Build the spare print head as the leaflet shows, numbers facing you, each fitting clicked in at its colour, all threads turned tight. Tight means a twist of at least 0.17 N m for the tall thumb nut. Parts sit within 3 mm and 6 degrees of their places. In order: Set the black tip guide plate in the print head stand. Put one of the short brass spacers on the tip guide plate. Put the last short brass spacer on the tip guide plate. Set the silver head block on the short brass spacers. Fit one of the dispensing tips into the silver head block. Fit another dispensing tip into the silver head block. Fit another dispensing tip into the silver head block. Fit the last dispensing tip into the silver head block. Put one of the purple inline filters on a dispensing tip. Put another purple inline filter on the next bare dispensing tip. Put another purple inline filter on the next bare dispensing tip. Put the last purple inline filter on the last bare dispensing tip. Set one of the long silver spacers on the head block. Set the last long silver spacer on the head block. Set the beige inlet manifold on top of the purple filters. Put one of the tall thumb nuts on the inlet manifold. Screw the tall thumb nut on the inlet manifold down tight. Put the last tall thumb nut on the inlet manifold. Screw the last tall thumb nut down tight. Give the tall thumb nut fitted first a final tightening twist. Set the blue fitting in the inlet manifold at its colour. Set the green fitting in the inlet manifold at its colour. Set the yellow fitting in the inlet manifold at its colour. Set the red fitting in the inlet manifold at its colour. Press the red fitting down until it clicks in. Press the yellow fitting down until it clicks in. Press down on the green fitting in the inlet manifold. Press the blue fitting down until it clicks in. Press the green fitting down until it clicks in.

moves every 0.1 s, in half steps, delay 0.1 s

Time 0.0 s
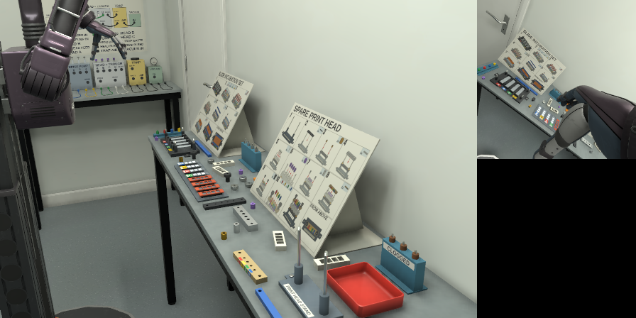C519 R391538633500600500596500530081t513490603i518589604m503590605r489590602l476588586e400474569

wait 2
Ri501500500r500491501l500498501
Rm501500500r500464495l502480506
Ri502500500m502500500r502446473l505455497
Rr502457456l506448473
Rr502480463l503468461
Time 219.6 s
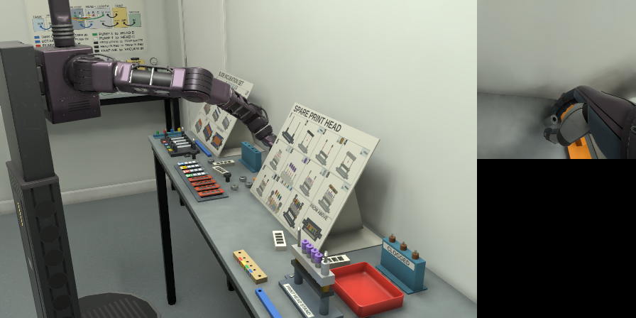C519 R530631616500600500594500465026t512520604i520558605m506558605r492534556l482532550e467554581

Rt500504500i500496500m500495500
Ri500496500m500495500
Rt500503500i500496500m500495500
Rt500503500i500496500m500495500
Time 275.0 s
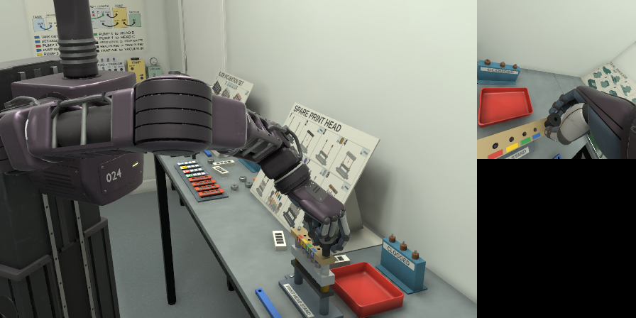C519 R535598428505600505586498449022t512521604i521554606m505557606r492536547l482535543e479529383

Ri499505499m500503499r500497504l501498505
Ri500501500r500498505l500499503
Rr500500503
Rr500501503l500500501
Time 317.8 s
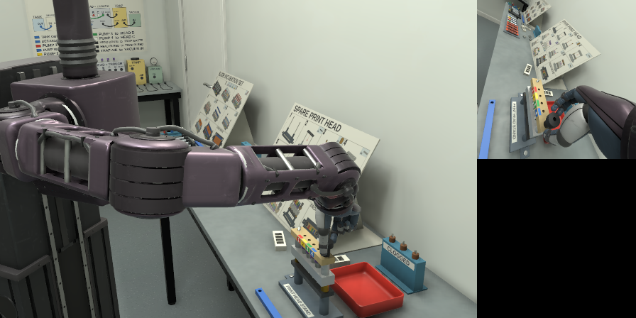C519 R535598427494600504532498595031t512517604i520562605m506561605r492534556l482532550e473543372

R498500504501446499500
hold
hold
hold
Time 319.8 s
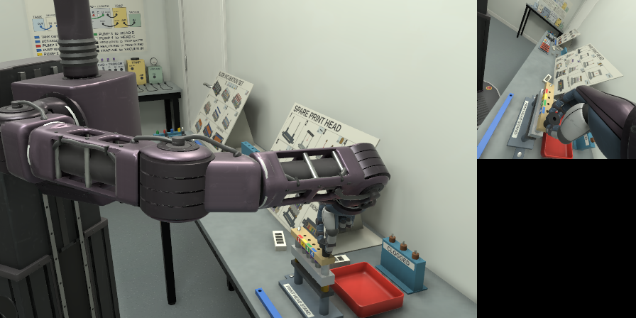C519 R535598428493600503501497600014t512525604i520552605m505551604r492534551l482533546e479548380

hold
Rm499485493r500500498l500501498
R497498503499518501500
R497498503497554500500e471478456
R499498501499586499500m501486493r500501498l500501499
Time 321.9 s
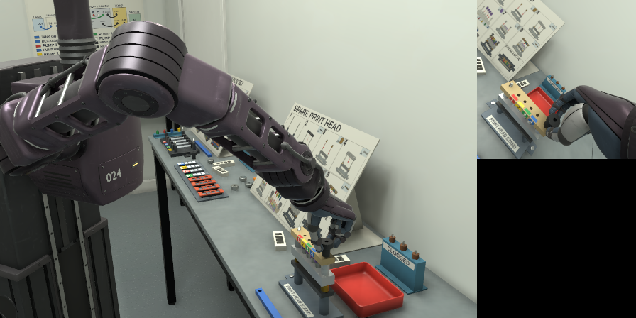C519 R535598428499600508587497550021t509522604i521554605m505555605r492536547l482535543e472515381

Rt503495500i499506500m500506500r500498505
Rt502499500m500502500l501498503
Rl501499503
Rt501501500m500499500l501499502e499504496
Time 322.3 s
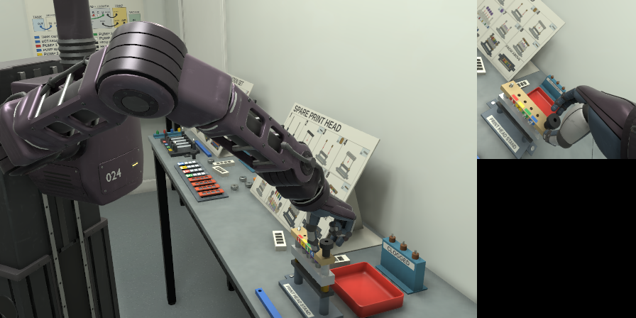C519 R535598428499600507587497550033t512516604i520562605m505562605r492534552l482533547e472516381

Rr499500502
Rl500500502e498512489
R500500503500494500500
R501500501500476500500r500500502
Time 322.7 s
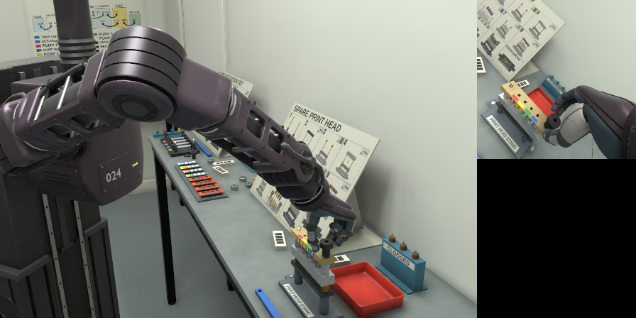C519 R535598428499600507587498550032t513517604i520562605m505561605r491533554l482533549e472517380

R501500501500458500500
R499500499500448500500
R499500501500438500500
R500500503499418499500
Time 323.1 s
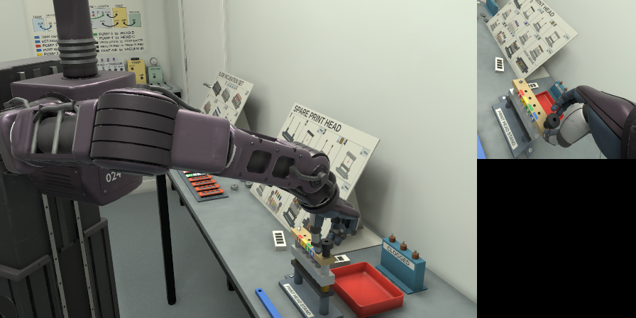C519 R535598427496600506566498575032t513517604i520562605m505561605r492533555l482533550e471535370

R500500506499402499500e531574528
R498500504500396500500
R498498504501412499500
R497498506501448499500
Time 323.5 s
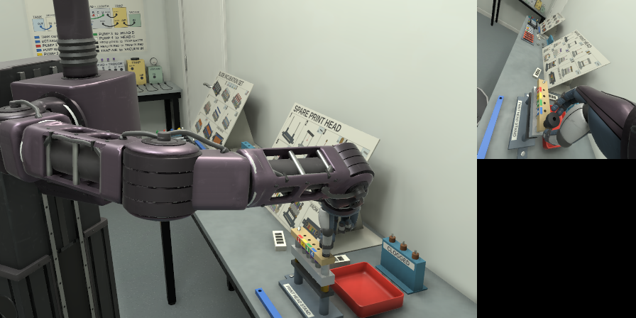C519 R535598428493600504509497600032t513517604i520562605m505561605r492533555l482533550e478548378

R497498503
hold
hold
hold
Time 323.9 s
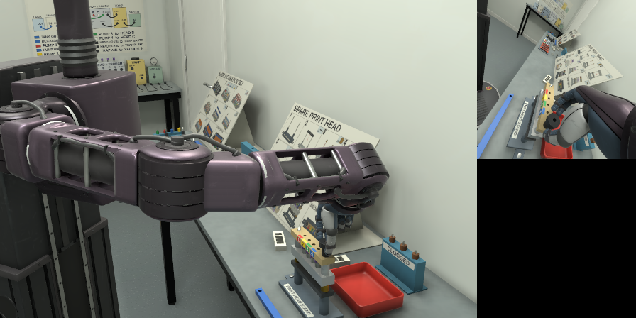C519 R535598428493600503501497600032t513517604i520562605m505561605r492533555l482533550e479548380

hold
Rt500504500i500496500m500495500
hold
Rt500504500i500496500m500495500
Rt500503500i500496500m500495500
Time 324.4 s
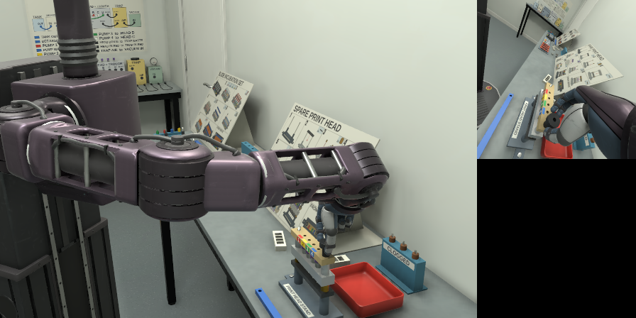C519 R535598428493600503501497600025t513520604i520558605m505557605r492533555l482533550e479548380

Rt500503500i500496500m500495500
Rt500503500i500496500m500495500
Rt500499500i500496500m500500499
Ri500496500m500501499
R499500501t501511498i499496499m500494498r500500499l500500499
Rt502522493i498491497m499488496r500500498l500500498
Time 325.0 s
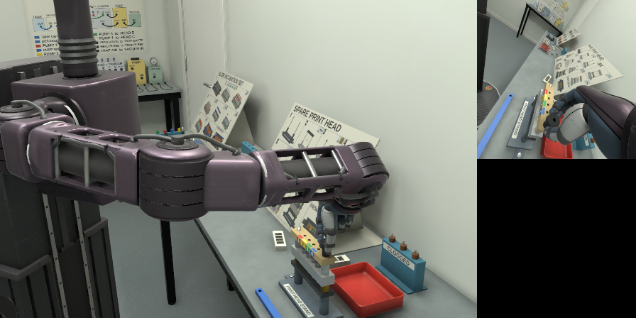C519 R535598428493600503501497600020t513521604i520554606m505554605r492533555l482533550e479548380

Rt501517495i499493497m499490497r500500497l501500498
Rt502518494i499491497m499490496l501500498
Rt502521492i499489496m500489495r500500498l501501498
Rt502522492i498488496m500488495r500500498
Rr500500498l500500498
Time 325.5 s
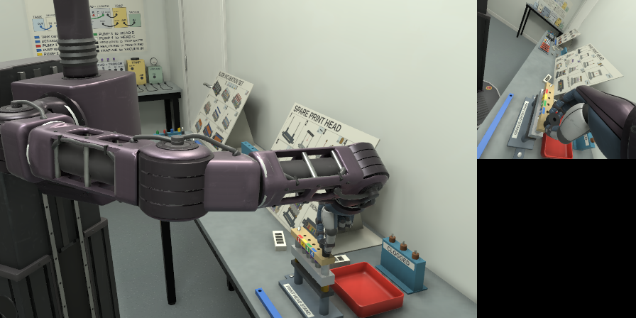C519 R535598428493600503501497600015t513525604i520553605m505552605r492533552l483533547e479548380

Rr500500498l500500498
R500500503499518501500i498489496r500500498
R499500501499554501500e472480458
R499500501499586501500t503523491r500501498l500501498
R499500501499600499500t503524490m499488494e458438451
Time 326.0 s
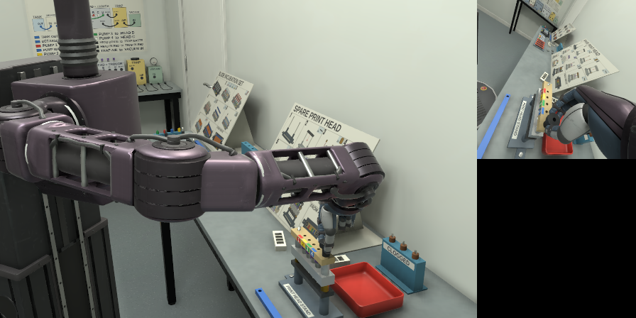C519 R535598428493600503515498599015t512524604i520553605m505551605r492533550l482533545e477547377

R499500501501596499500t504527488i498487495m499486493
R497500503501582499500t504530486i497485494m499485492r500501499l500501499e484408501
R500500506501568499500t504531486i497484494m500484492e500394533
R500500506500558500500e514372574
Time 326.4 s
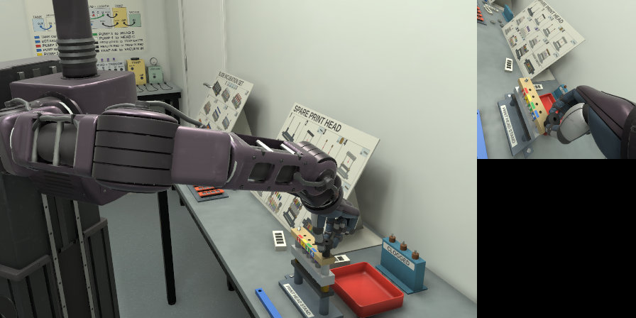C519 R535598427497600506570498572014t513525604i521552605m503551605r492534548l482535543e471533370

R500498503501540501500t502528487i498486494m502487493r499501499
R500498503501520501500t503531485i497486494m501485492
hold
Rr500501500
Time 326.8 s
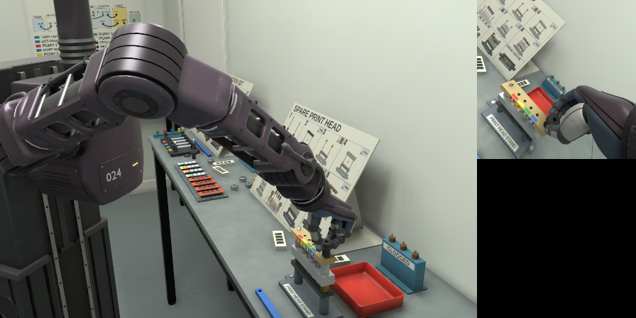C519 R535598428499600507587498550015t513524604i521552605m506551605r491535547l482535543e472515381

Ri497484494
Rt502520493i499490497m498490496
Rt500503499i500498499m499498499r500499500
Rt500498500i500502500m500501500
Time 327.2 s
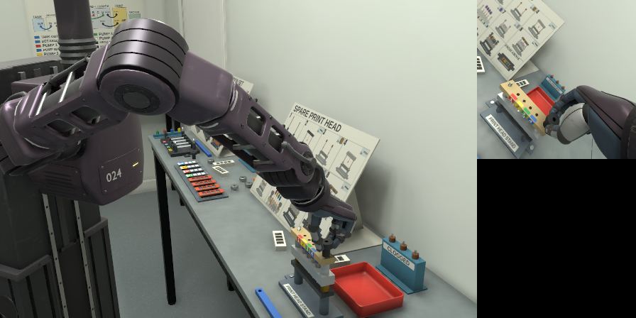C519 R535598427499600507587498549016t513524604i520553605m506552605r491536547l482535543e472515381

R498500504t500496500i500504500m501503500
Rt500493500i500508500m501508500r500500501l500499501
Rt500493500i500507500m500509500r500498502
Rt500496500i500504500m499508500r500499505l500498504
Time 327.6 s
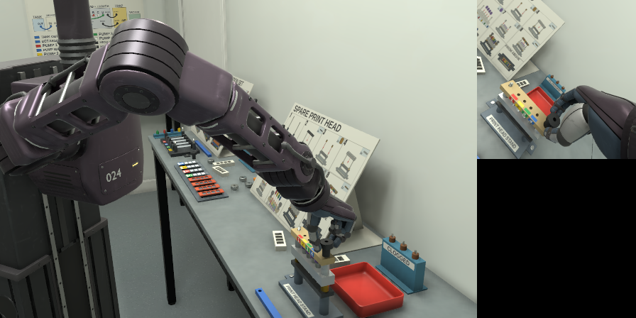C519 R535598428499600507587498549027t512519604i520559605m507558605r492535548l482535543e472515381

Rt500499500m498503500
Rt500501500m499500500r500500503e497504494
Rr500500502l501499502
Rm500499500r500500502l501499502e498512489
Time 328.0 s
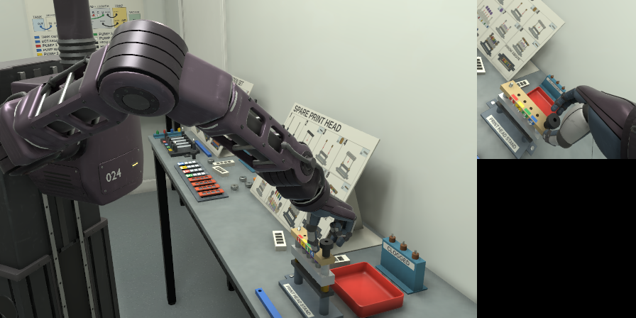C519 R535598428499600507587498549033t512517604i520561605m506563605r492534552l481533547e472515381

hold
R500500503500494500500r500500502l500500501
R500500503500474500500l500500501
R500500503500458500500
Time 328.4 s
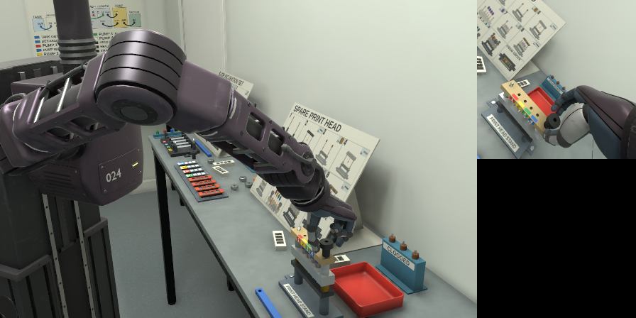C519 R535598428498600507584498555032t512517604i520561605m506562605r492534555l482532549e472521376

R497500500500448500500r500500501l500501501
R500498500500438500500
R500498503499420499500
R500500506500404500500e530578527
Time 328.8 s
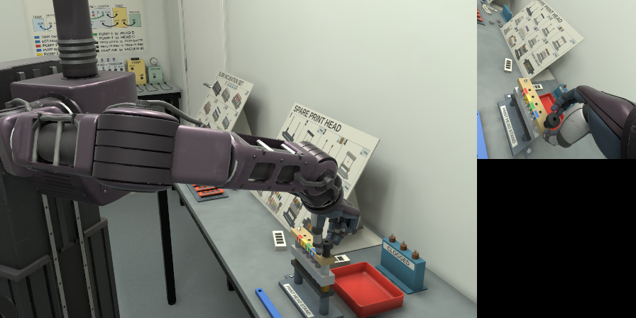C519 R535598427495600506561498579032t512517604i520561605m506562605r492534555l482533550e471535370

R500500506500394500500
R498498504501410499500
R498500504501448499500
R497500503
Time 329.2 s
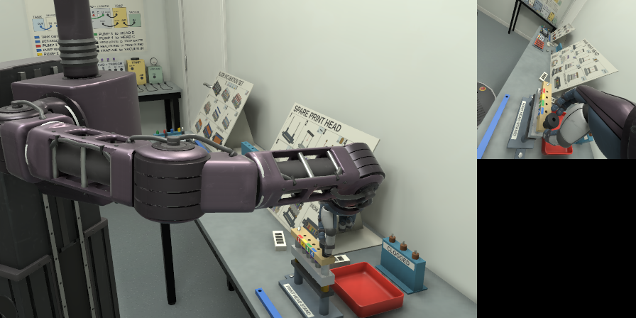C519 R535598428493600503505497600032t512517604i520561605m506562605r492534555l482533550e478548378

hold
hold
Rt500504500i500496500m500495500
hold
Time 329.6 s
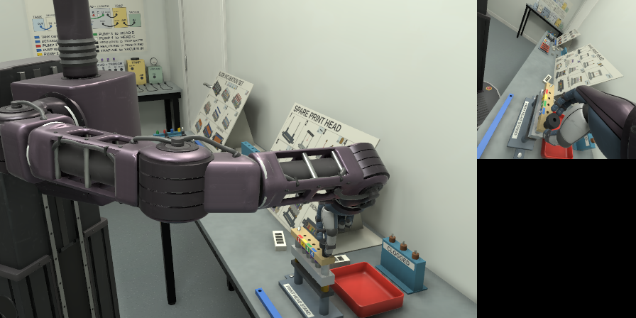C519 R535598428493600503501497600032t512517604i520561605m506562605r492534555l482533550e479549380

Rt500504500i500496500m500495500
Rt500503500i500496500m500495500
Rt500503500i500496500m500495500
Rt500503500i500496500m500495500
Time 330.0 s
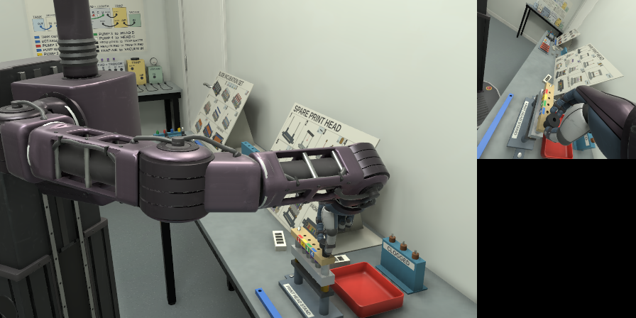C519 R535598428493600503501497600021t512522604i520555605m506554605r492534555l482533550e479549380

Rt500499500i500496500m500499500
R499500501i500495500
Rt500504500i500498500m500497499
Rt502518495i499493497m499491496r500500498l501500499
Rt503526491i498489495m499487494l501500498
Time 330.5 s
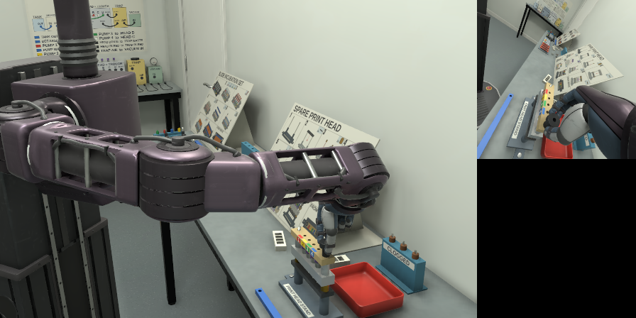C519 R535598428493600503501497600018t512522604i520552606m506553605r492534555l482533550e479549380

Rm499487494r500500497
Ri498488496m499486494l501500498
Rr500500498l500500498
Rt502524491r500500498l500500498
Rt502525490i497487495r500500498l500500498
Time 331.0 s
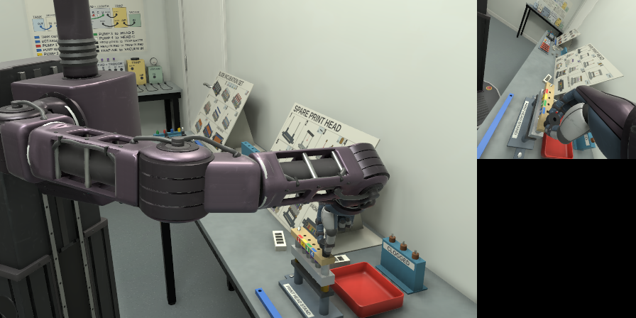C519 R535598428493600503501497600015t513524604i521552605m504552605r492534552l482533547e479549380

R499498501500504500500r500500498
R499498501499534501500t502526489m501487494r500500498l500501498e483482472
R499500501497572500500t502527489i497486495m501486494r500500498
R499500501499596499500i497486494m500486493r500501498
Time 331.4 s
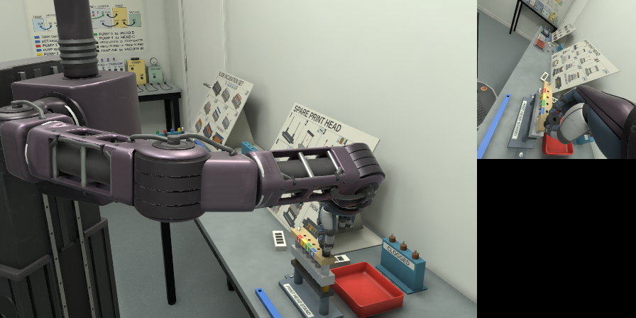C519 R535598428493600503515498599015t512525604i520552605m505552605r492533550l482534545e478548378

R499500501500602497500t503530486i497484493m499484492l500501499e461426460
R499498501501590499500t504532485i497483493m499483491
R500498503501574499500r500501499l500501499
R501500504500562500500e508386553
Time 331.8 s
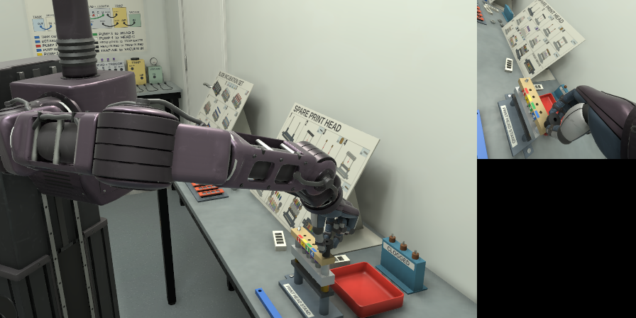C519 R535598428497600506570498572014t511525604i520551605m503551605r492534548l482535543e471535370

R500498503500550500500e515378581
R499498501501530501500
Rr499501499
hold
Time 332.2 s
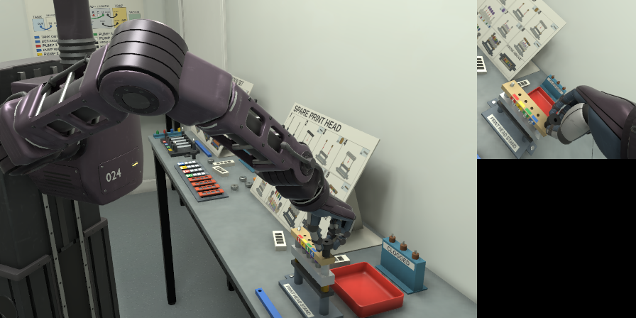C519 R535598428499600507587498550013t511525604i519551605m502550605r492535547l482535543e473515381

R500498500
hold
hold
Rt504528488i498486494m503485492
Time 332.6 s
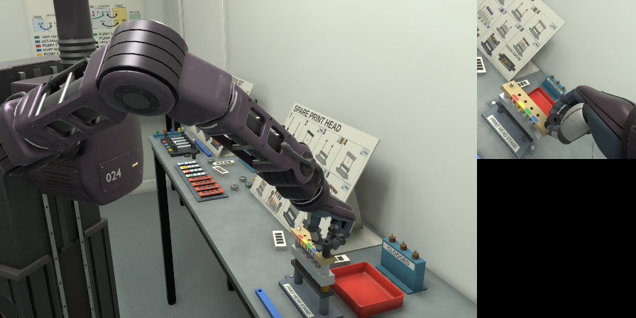C519 R535598428498600507587498550013t511525604i519551605m502550605r491536547l482535543e473515381

Rt501512497i499494498m501494498
Rt500499500i500501500m498500500e499500499
Rt500498500i499503500m496501500e500502497
Rt500496500i499504500m498504500
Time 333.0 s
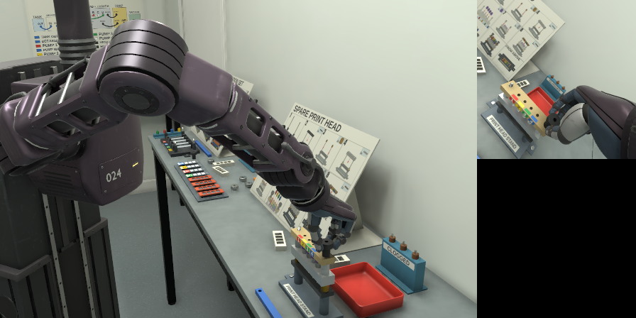C519 R535598428498600507587498550017t511523604i520553605m502552605r491536547l482535543e472515381

Rt501493500i500509500m500509500r500499503l500498502
Ri500509500m502508500l500499502
Rt501497500i500506500r500499506l501498505
R498500504i500501500m503502500r500500504l500500503
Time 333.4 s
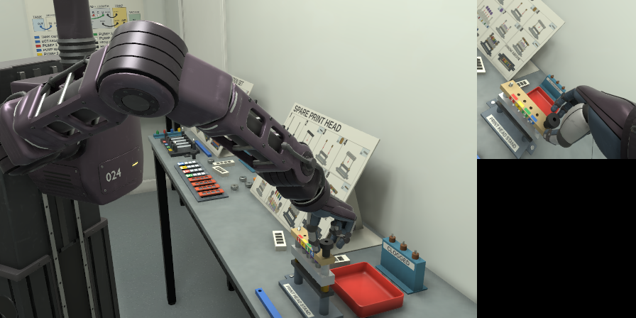C519 R535598427498600507587498550032t512517604i520562605m503560605r491535549l481534545e472515381

Rr500500502l500500502
Rr500500502l500500501
Rl501500501e499504496
Rt501500500l501500501e498508491
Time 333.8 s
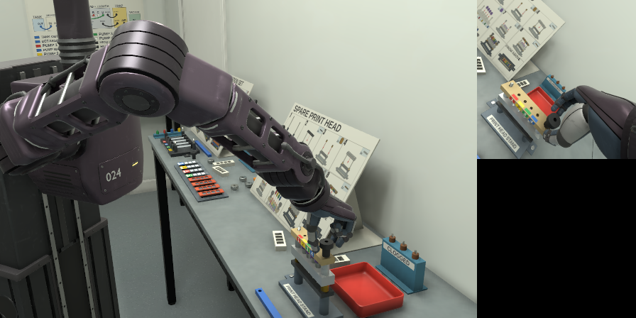C519 R535598428498600507587498550032t512517604i520562605m505561605r491534553l481533548e473515381

Rr500500501l500500501e496510490
Rr500500501l500500501e498512489
R500500503499484499500l500500501
R500498503499466499500
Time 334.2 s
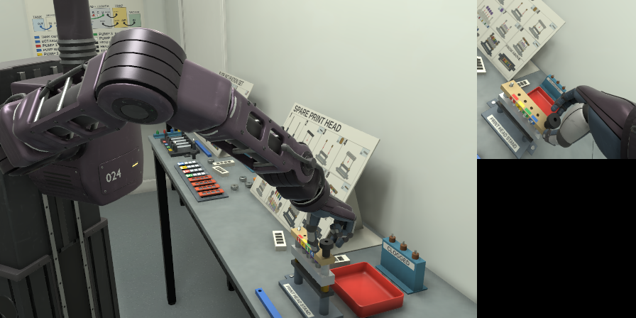C519 R535598428498600507587498550032t513517604i520561605m505561605r491534554l482533549e472517379

R499500501500452500500r500499501
R500500500501444501500
R500500500500428500500
R500500503500410500500e523584514
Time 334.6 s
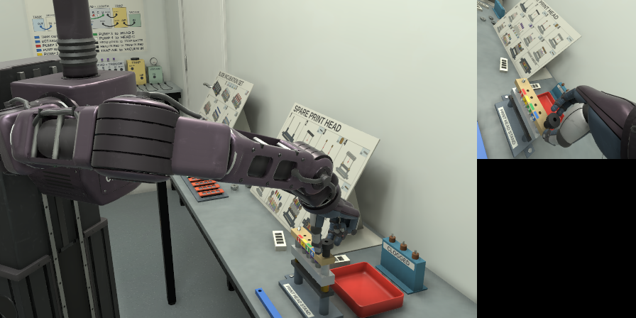C519 R535598427496600506566498575032t513517604i520561605m505561605r491534556l482533549e471533371

R500500506500398500500
R500498506501398499500
R497498506501430499500
R497498503501466499500
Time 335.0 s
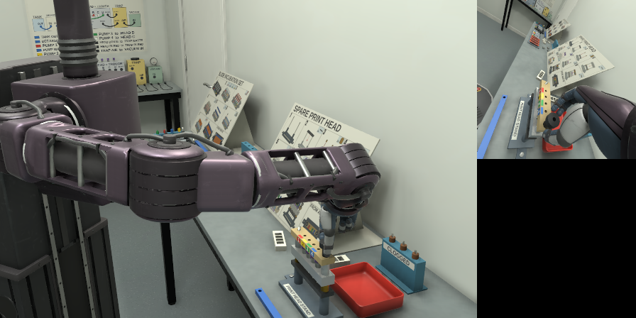C519 R535598428493600504508497600032t513517604i520561605m505561605r491534556l482533549e477547377

hold
hold
hold
hold
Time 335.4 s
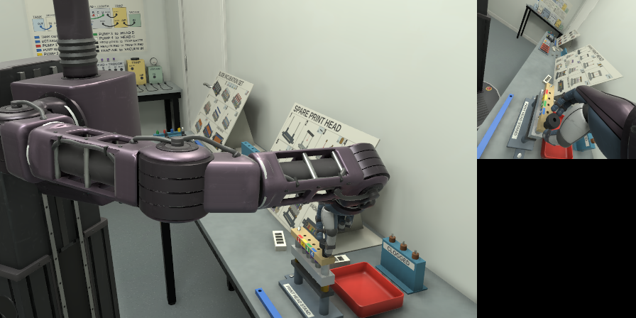C519 R535598428493600504501496600032t513517604i520561605m505561605r491534556l482533549e479549380

Rt500504500i500495500m500495500l501499501
R500500503497500500500t500505500
Ri500495500m500495500
Rt500504500i500495500m500495500
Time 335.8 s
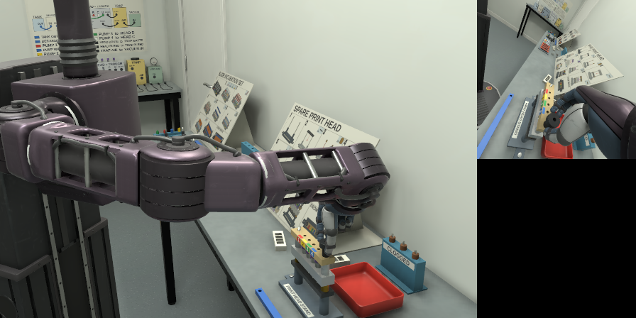C519 R535598428493600503501497600024t513520604i520557605m505557605r491533556l482533550e479548380

Rt500504500i500495500m500495500
Rt500499500i500495500m500495500
Rt499500500i500499500m500499500
Rt501512497i499494498m500495497r500500499l500500499
R499500501t503526491i498489496m500489495r500500497l500500498
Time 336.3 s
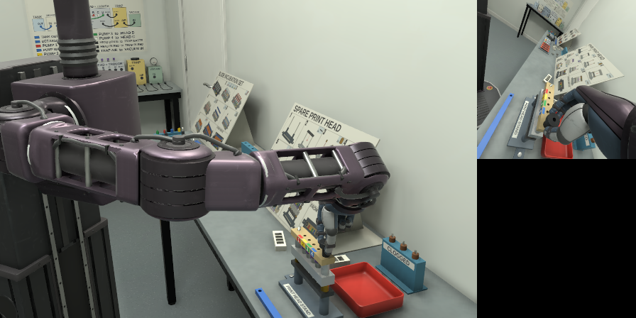C519 R535598428493600502501498600020t513521605i520553606m505553606r491533556l482532550e480548380

Rt504535484i498484493m499484492
Ri498484493l501500498
Ri497483493m500483492r500500498l501501498
Rm502484492r500500498
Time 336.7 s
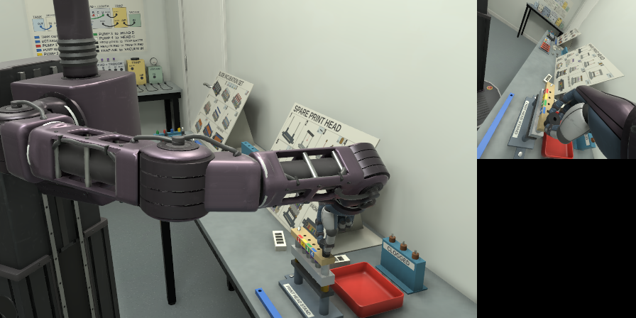C519 R535598427493600502501498600013t513525604i521552605m502551604r491533553l482533548e479548380

Rr500500498l500500498
hold
Rt502528487i498486494m497486493r500500498l500500498
R497498503500504500500t502529487i498485494r500500498
